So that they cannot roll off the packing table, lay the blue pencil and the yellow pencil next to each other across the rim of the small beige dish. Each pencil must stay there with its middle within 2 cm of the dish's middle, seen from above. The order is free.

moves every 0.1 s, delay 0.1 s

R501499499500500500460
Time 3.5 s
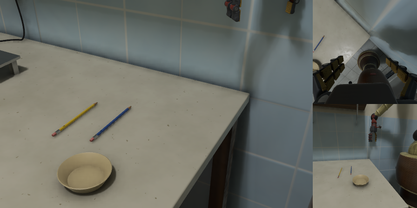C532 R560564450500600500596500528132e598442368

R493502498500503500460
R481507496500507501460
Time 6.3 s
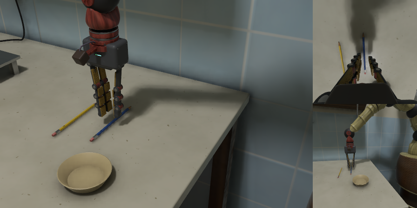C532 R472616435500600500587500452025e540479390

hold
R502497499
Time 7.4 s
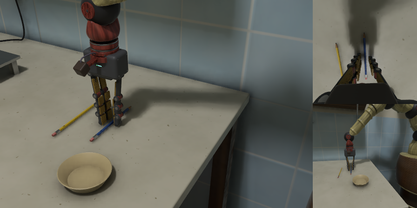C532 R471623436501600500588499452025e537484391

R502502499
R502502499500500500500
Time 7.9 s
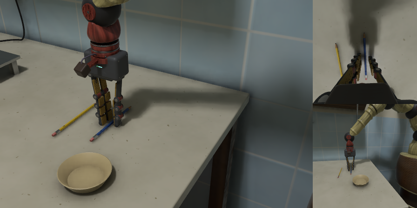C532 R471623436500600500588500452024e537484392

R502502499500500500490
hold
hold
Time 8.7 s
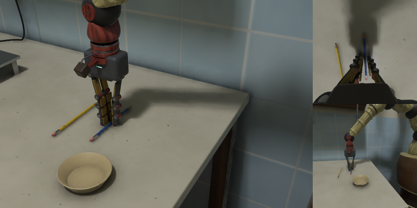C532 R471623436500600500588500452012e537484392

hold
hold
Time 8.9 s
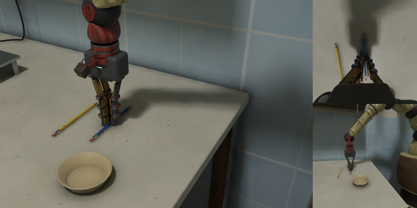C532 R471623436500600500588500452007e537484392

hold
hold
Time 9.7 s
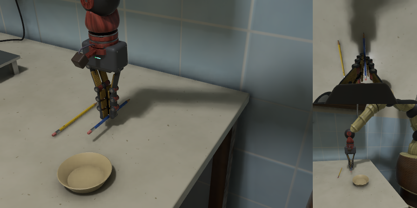C532 R471614429500600500587500452006e541475384

R495491443
R495498442
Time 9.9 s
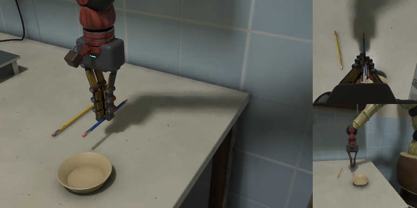C532 R470611421500600501587501452006e541473381

R495498444
R496499446
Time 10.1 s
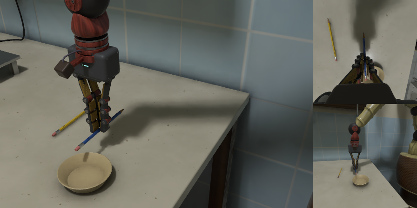C532 R469611405500600501587500452006e541471372

R497500450
R498503461
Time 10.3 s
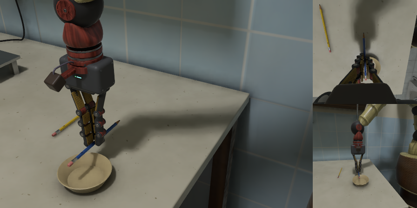C532 R468611397500600501587500452006e541470369

R498504474
R499502488
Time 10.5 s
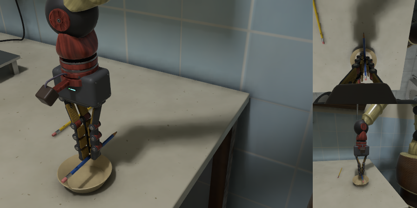C532 R467611388500600501588500452006e540469365

R501500496
hold
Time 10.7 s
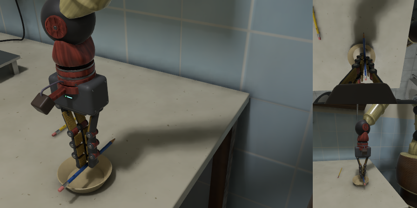C532 R467613385500600500588500452006e540470364

hold
hold
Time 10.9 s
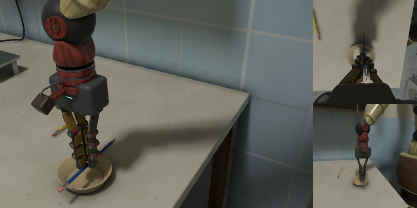C532 R467613385500600500588500452006e540470364

hold
R501498499
hold
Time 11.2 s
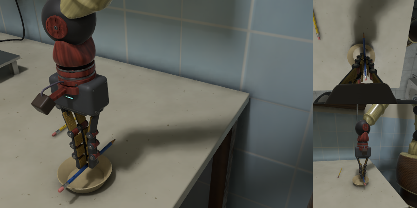C532 R467612384500600500588500452006e540470364

hold
R501504500
R501510500
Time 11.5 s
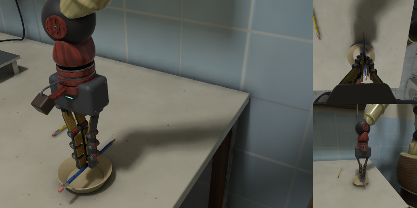C532 R467613385500600500588500452006e539470364

R501511500
R500506500
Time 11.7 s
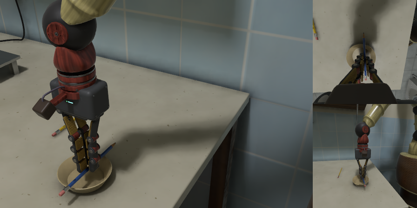C532 R467616385500600500588500452006e538472364

R501502499
R502499499
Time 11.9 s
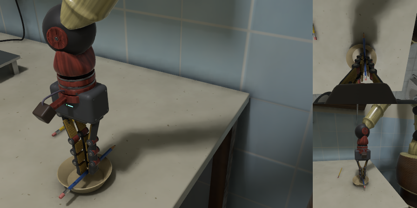C532 R466617385500600500588500452006e537472364

hold
hold
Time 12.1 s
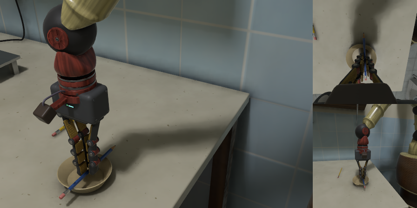C532 R467617385500600500588500452006e538472364

R501499499500500500519
hold
hold
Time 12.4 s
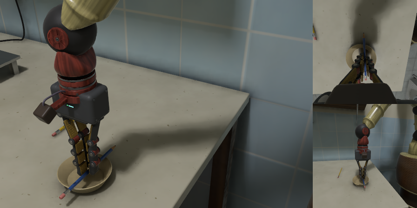C532 R467617385500600500588500452006e538472364

hold
hold
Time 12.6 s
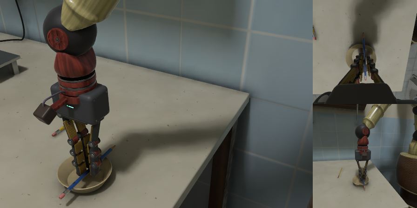C532 R467617385500600500588500452018e537472364

hold
R501496501
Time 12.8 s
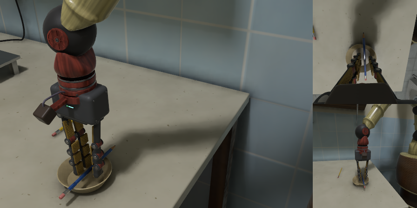C532 R467617385500600500588500452025e537472364

R500487504
R497478510
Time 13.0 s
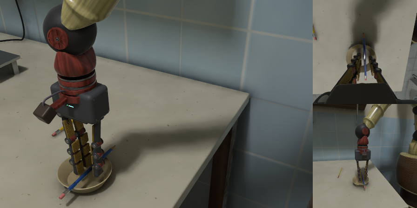C532 R467617385500600500588500452025e538472364

R493480525
R488488540
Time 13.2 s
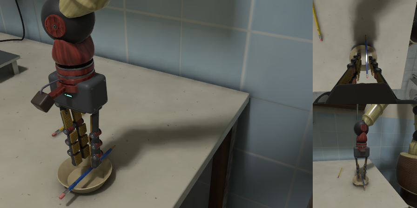C532 R466612388500600500588500452025e539470365

R485495548
R484497550
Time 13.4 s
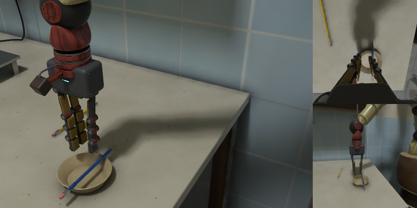C532 R461610400500600500588499452025e537473372

R484497550
R485497549
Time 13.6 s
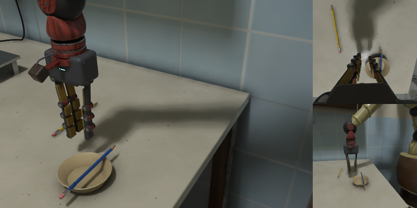C532 R458610411501600499588499452025e534477377

R485498549
R485499549
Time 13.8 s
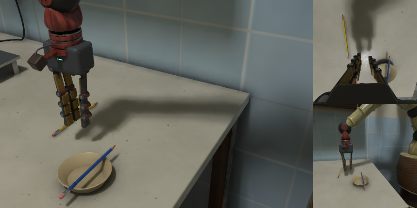C532 R455610419501600499588499452025e533479380

R486503546
R487506540
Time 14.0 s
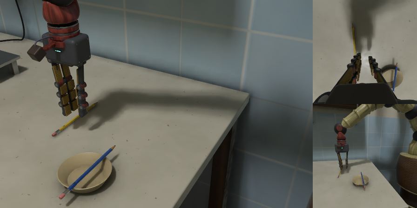C532 R451611432501600499588499452025e530487388

R492510527
R496511514
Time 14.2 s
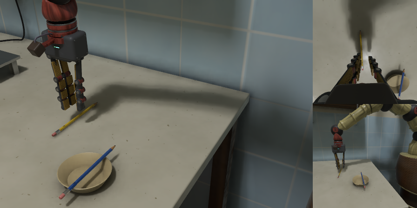C532 R448613439501600499587499452025e528492392

R500507505
hold
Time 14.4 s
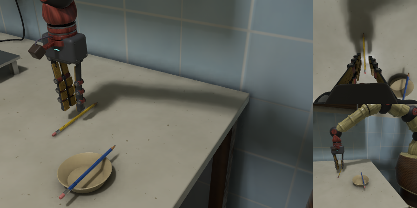C532 R448615440501600499587499452025e527494393

hold
hold
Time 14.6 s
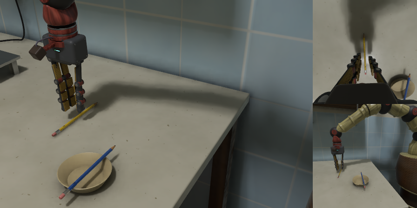C532 R448615441500600500588500452025e527494393

R501506500
R501513500
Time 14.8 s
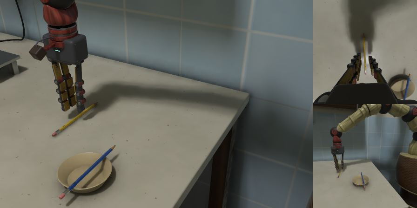C532 R448616441500600500588500452025e527495393

R501515500
R501511499
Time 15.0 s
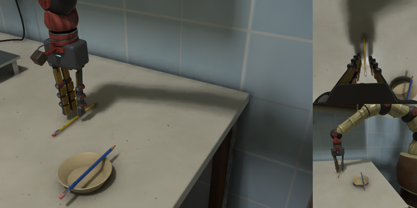C532 R448620441501600500588499452025e526497394

R502508499
R502506499
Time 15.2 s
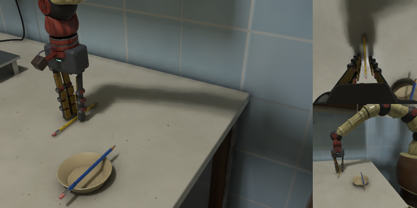C532 R448623441501600500588500452025e525498394

hold
hold
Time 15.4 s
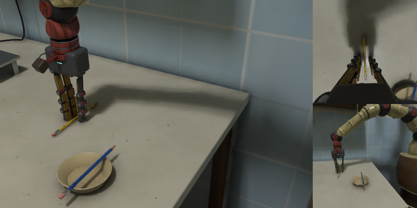C532 R448623441500600500588500452025e525498394

R501500499500500500475
hold
hold
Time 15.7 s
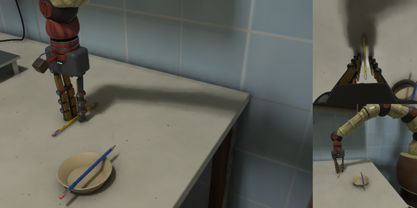C532 R448623441500600500588500452025e525499394

hold
hold
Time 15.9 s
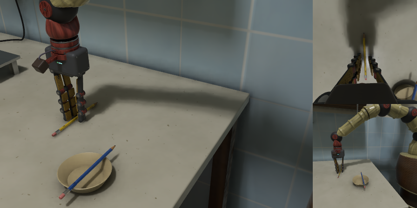C532 R448623441500600500588500452019e525499394

hold
hold
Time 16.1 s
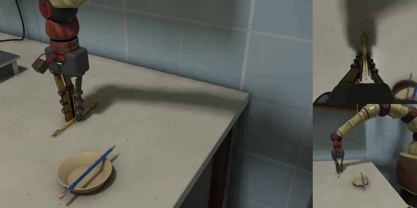C532 R448623441500600500588500452007e525499394

hold
hold
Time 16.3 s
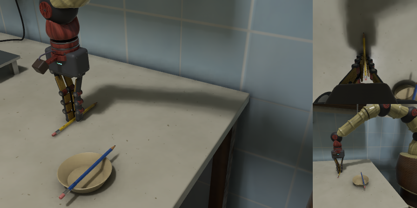C532 R448623441500600500588500452006e525499394

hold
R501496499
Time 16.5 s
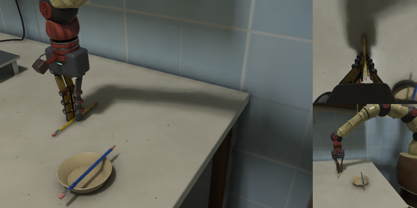C532 R448623441500600500588500452006e525499394

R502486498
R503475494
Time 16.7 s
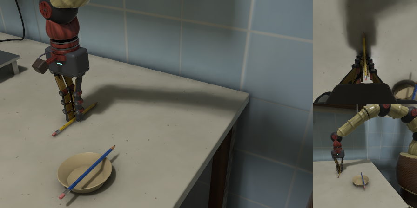C532 R448623441501600500588499452006e525499394

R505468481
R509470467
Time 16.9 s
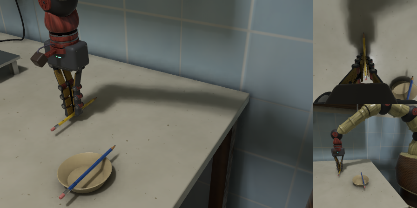C532 R449616437500600500588500452007e528492391

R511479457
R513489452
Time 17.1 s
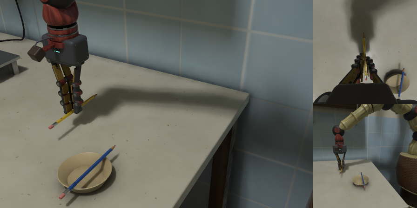C532 R451611429500600501588501452007e530485386

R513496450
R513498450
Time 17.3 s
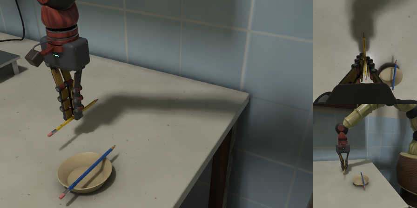C532 R453610418500600501588500452007e532481380

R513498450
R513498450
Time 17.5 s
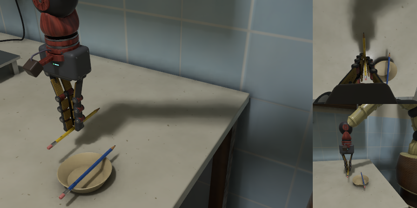C532 R455611410500600501588500452007e533479377

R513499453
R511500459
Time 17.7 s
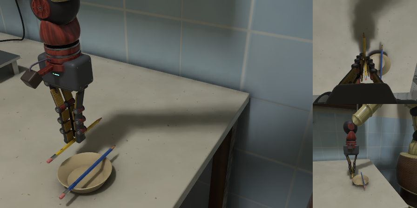C532 R459611397500600501588500452007e536474370

R509502469
R506504480
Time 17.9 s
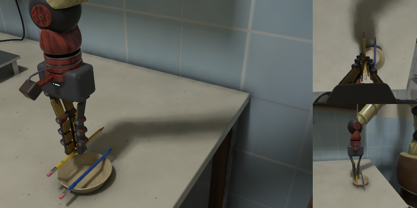C532 R460611391500600501588500452007e536473368

R504502490
R502500496
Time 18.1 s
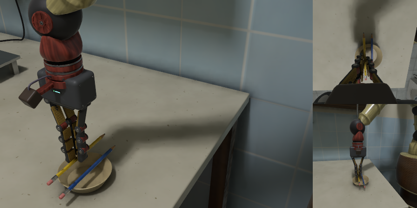C532 R461612388500600500588500452006e536473366

hold
hold
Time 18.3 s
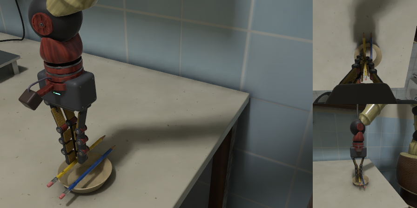C532 R461612388500600500588500452006e536473365

R500505500
R499511500
R500511500
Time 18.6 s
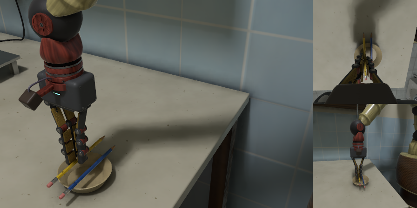C532 R461613388500600500588500452006e536473365

R501506500
hold
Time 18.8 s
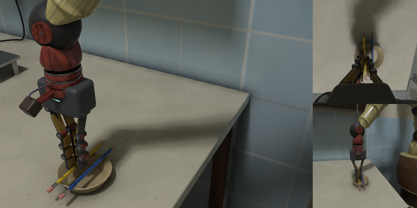C532 R460616388501600500588499452006e534475366

hold
hold
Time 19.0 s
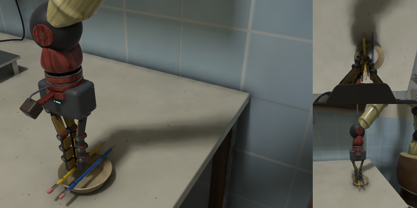C532 R461617388500600500588500452006e534475366

hold
R501499499500500500510
R501499499500500500508
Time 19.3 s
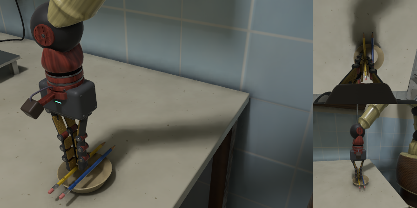C532 R461617388500600500588500452006e534475366

hold
hold
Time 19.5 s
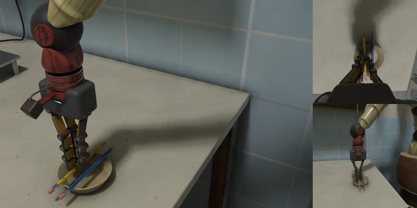C532 R461617388500600500588500452006e534475366

hold
hold
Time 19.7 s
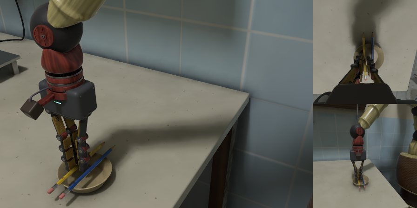C532 R461617388500600500588500452014e534475366

hold
R501489500
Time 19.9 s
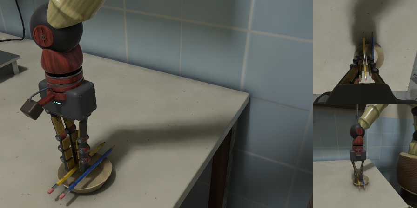C532 R461617388500600500588500452014e534475366

R501478500
R501463499
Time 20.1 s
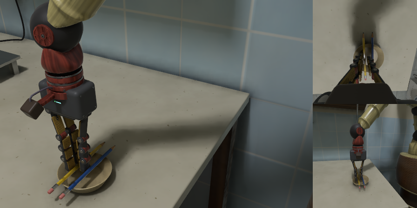C532 R461616388501600500588499452014e535475366

R501454499
R501449499
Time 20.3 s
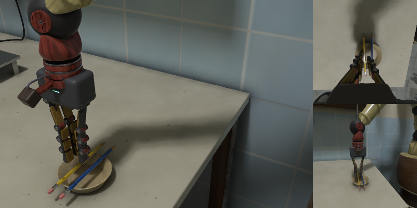C532 R461609388500600500588500452014e538471365

R501450499
R501459499
